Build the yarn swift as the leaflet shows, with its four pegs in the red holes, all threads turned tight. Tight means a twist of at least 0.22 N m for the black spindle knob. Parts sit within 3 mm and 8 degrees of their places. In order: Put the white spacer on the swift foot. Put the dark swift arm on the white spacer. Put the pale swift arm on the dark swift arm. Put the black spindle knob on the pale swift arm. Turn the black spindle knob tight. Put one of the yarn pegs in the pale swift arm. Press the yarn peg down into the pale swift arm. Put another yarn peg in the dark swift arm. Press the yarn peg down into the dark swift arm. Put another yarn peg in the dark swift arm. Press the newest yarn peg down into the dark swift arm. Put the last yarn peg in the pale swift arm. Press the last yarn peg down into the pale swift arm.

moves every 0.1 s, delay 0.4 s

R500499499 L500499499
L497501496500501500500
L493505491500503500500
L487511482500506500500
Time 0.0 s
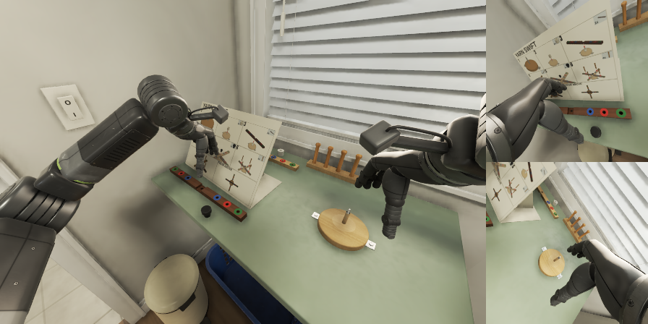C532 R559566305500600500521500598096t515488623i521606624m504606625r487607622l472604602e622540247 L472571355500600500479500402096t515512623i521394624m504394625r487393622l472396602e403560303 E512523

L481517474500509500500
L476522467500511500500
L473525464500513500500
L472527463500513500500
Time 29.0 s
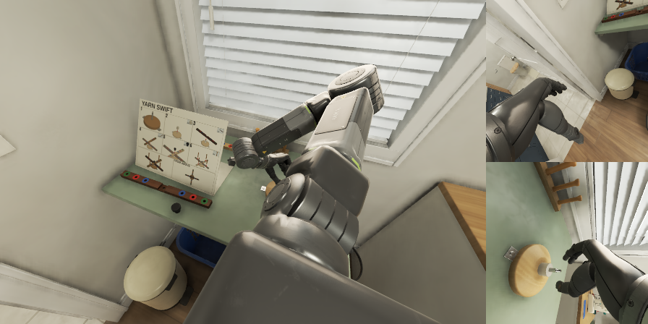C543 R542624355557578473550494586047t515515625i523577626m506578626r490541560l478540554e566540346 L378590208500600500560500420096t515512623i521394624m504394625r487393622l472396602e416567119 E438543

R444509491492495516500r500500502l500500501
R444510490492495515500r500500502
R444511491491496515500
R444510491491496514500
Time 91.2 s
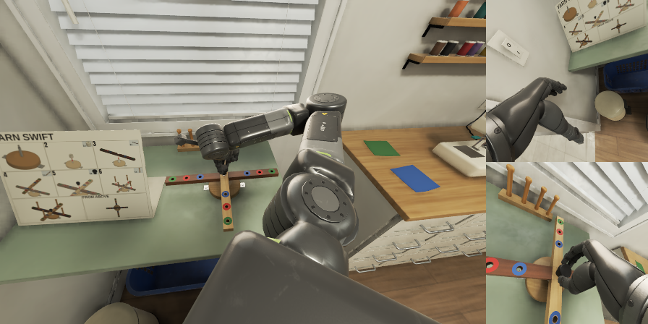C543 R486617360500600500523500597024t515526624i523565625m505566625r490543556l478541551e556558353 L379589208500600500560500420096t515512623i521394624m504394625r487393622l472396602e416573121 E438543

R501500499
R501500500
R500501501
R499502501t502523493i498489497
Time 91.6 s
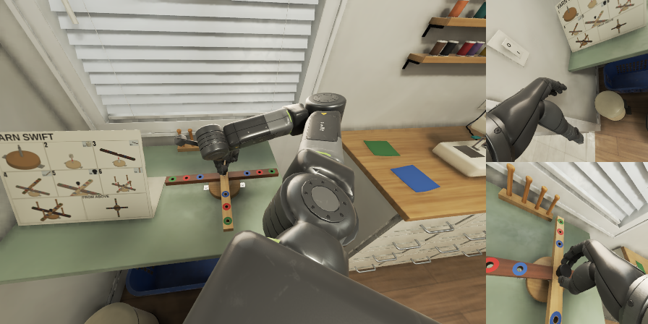C543 R486617360500600500523500597024t515526624i524565625m506566625r490543556l478541551e556558353 L379589208500600500560500420096t515512623i521394624m504394625r487393622l472396602e416573121 E438543

R499502500
R499503499
R499503500
R499502500m500489496
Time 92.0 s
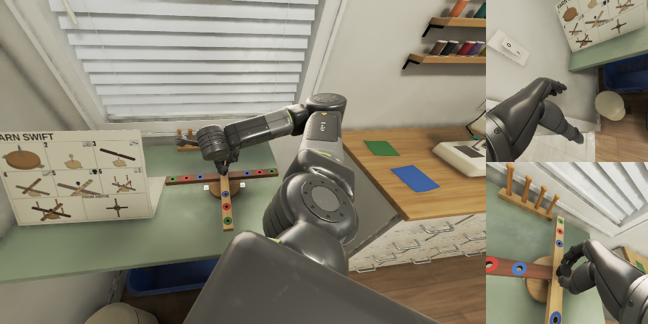C543 R486617360500600500523500597024t515526624i524565625m506566625r490543556l478541551e556558353 L379589208500600500560500420096t515512623i521394624m504394625r487393622l472396602e416573121 E438543

hold
Rt502524492m500488495
R499501500500500500500t503525492i498488496
hold
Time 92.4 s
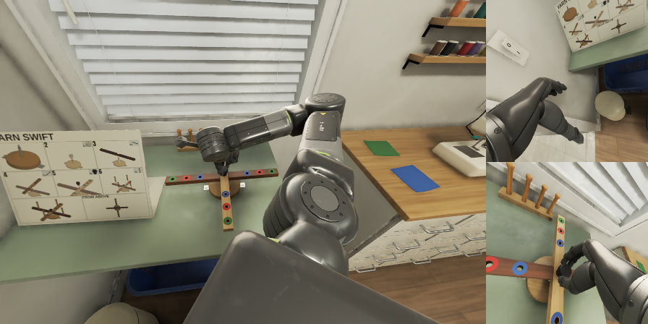C543 R486618360500600500523500597024t515526624i524565625m506566625r490543556l478541551e556558354 L379589208500600500560500420096t515512623i521394624m504394625r487393622l472396602e416573121 E438543

R500501500500503500500t502522493i498489497m500489496
R500501500499507500500t502520494i498490497m500490496
R500501500499520500500t502519494i498491497
R500501500499538500500t502518495m500491497
R500501499500552500500i498491497e457491514
R500501499500559499500t502520494i498490497
R499501499500560499500t502522494i498489497m500489496
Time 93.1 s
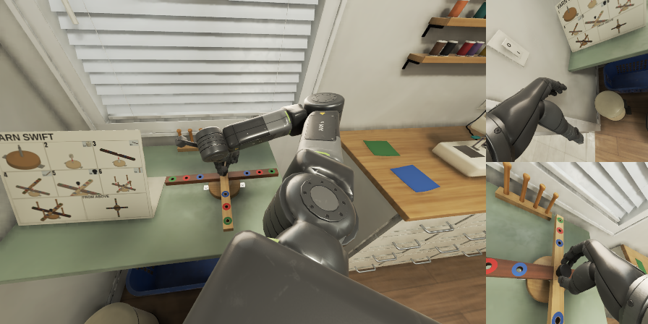C543 R486618360500600501525499597024t515526624i524565625m506566625r490543556l478541551e555558354 L379589208500600500560500420096t515512623i521394624m504394625r487393622l472396602e416573121 E438543

R500501499499560499500t503523493i498488497m500488496
R500501499499560500500t503524492i498487496m500488495e485497503
R500501499500559500500t502523493
R499501499500560500500i498488496m499488496
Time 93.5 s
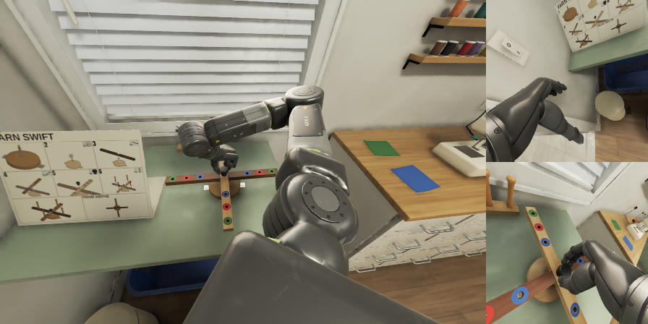C543 R486618360499600500577500564025t515526624i524565625m506567625r490543556l478541551e541555358 L379589208500600500560500420096t515512623i521394624m504394625r487393622l472396602e416573121 E438543

R499501499500560501500
R499501499500560501500t502522493m499489496
R499501499500560501500
R499501499499559501500
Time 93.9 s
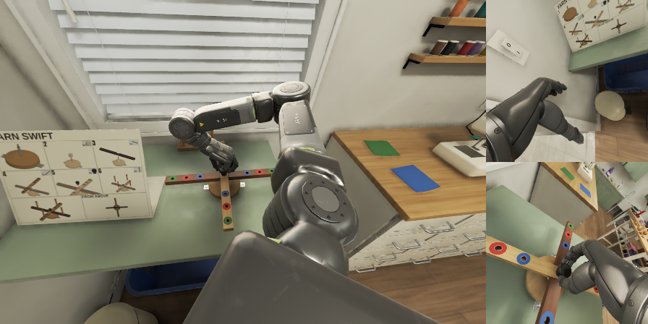C543 R487618360500600500599500489024t516526624i524565625m507567625r490543556l478541551e534554359 L379589207501600500560500420096t515512623i521394624m504394625r487393622l472396602e416573121 E438543

R498501499499560501500
R498501500500560500500
R498501500500560500500
R498501500500560501500
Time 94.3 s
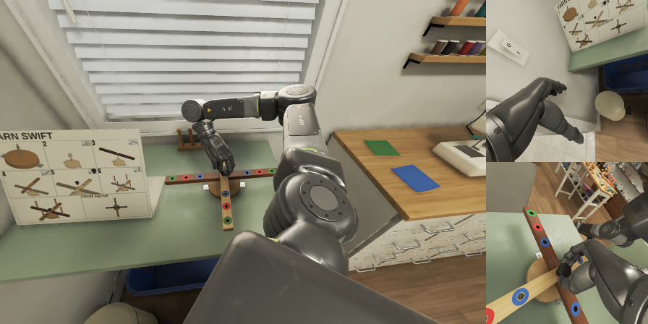C543 R487618360500600501569500428024t516526624i524565625m506567625r490543556l478541551e539555358 L379589207500600500560500420096t515512623i521394624m504394625r487393622l472396602e416573121 E438543

R498501500500559501500
R498501500500560501500
R498501500500560500500e546507469 Le500500501
R499500501500558501500t500523493
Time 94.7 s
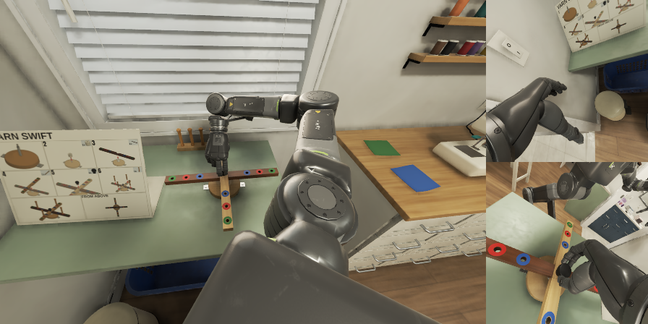C543 R487618360501600500487500401024t516526624i524565625m506566625r490543556l478541551e553557354 L379589208500600500560500420096t515512623i521394624m504394625r487393622l472396602e416573121 E438543

R498501501500555501500
R498500501500548501500e523487479
R498500501500529501500
hold
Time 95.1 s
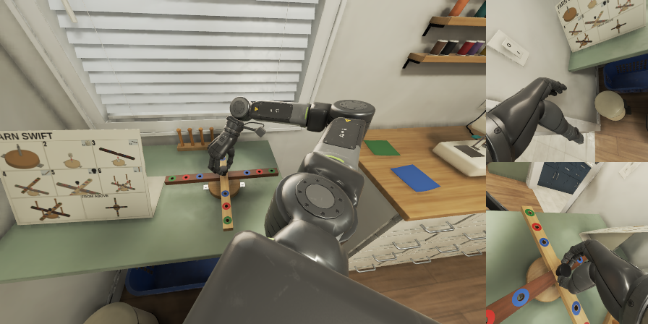C543 R486618360501600500420501440024t516526624i524565625m506566625r490543556l478541551e571559344 L379589208500600500560500420096t515512623i521394624m504394625r487393622l472396602e416573121 E438543

hold
hold
R499500500500500500500
hold
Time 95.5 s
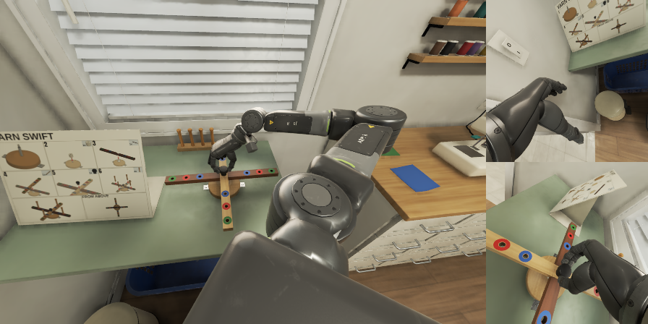C543 R486618360500600500400500494024t515526624i524565625m506566625r490543556l478541551e581557336 L379589208500600500560500420096t515512623i521394624m504394625r487393622l472396602e415574121 E438543

hold
hold
hold
hold
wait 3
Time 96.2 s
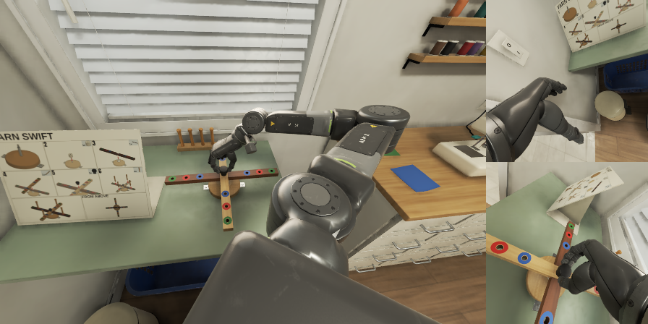C543 R486618359500600500400500499024t515526624i524565625m506566625r490543556l478541551e581557336 L379589208500600500560500420096t515512623i521394624m504394625r487393622l472396602e416574121 E438543

R499500501500496500500t501514496i499493498m500494498
R499501501500490500500t500502500i500499500m500499500
R499501501500475499500t500499500i500501500m500501500
R499501501500460499500t499499500i500501500m500502500
R499501501500448500500t499498500i500502500m500502500
R499501501500442500500t499498500i500502500m500502500
R498500500500440500500t499494500i500507500m500507500r500499502l500499501
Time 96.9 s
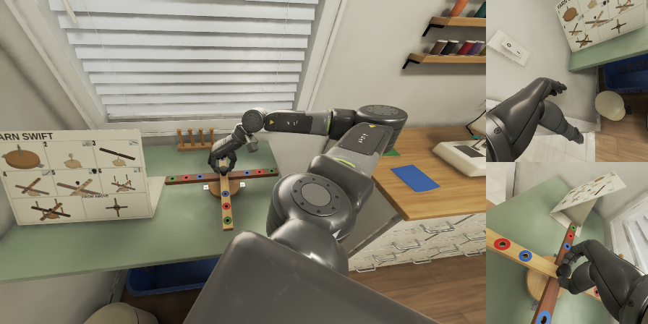C543 R486618360500600500400500493026t516525624i524566625m506567625r490543556l478541551e581557336 L379589208500600500560500420096t515512623i521394624m504394625r487393622l472396602e416574121 E438543

R498499500500440500500t500495500i499507500m500506500r500499504l500499503
R499499500500441500500r500497505l500500505
R499499499500440500500i500502500r500499506l500500504
R499499499500440499500l500499502e456498517
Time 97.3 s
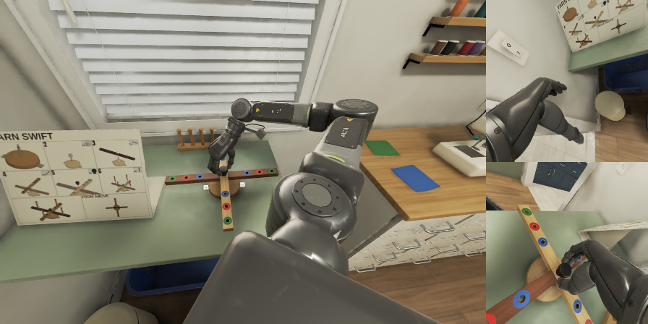C543 R487619360500600500430500428032t515523624i524569625m506570625r490543556l478541551e570558345 L379589208500600500560500420096t515512623i521394624m504394625r487393622l472396602e416574121 E438543

R499500500500440499500r500501503l500500502
R500499501501441499500r500500502l500500502
R500500500501440500500r500500502
R500499499501441500500l501499503
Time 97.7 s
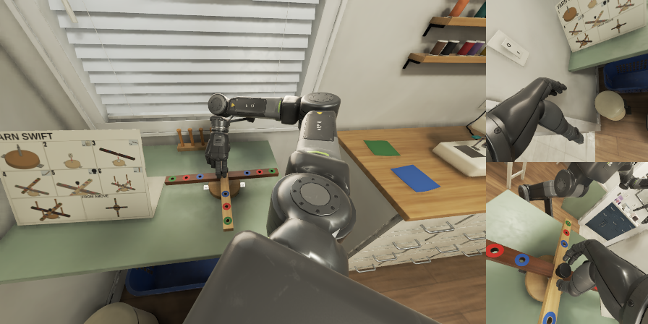C543 R486619359499600500504500400042t515518624i524576625m506575625r490540562l478541556e553558354 L379589207500600500560500420096t515512623i521394624m504394625r487393622l472396602e416574121 E438543

R500499499500441500500e483495503
R500499500500441499500l501499501e488489502
R500499500500440500500
R500499499500441500500e503495499
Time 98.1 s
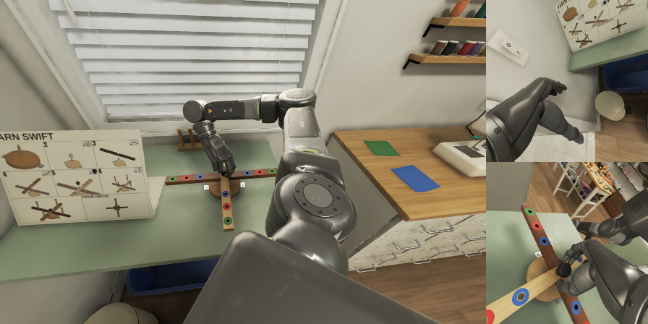C543 R486619360500600500568500426042t515518624i524576625m506575625r490540565l478540558e539558358 L379589208501600500560500420096t515512623i521394624m504394625r487393622l472396602e416574121 E438543

R500500499500441500500
R500500500500441500500
R500500500500442500500
R500499500500441500500
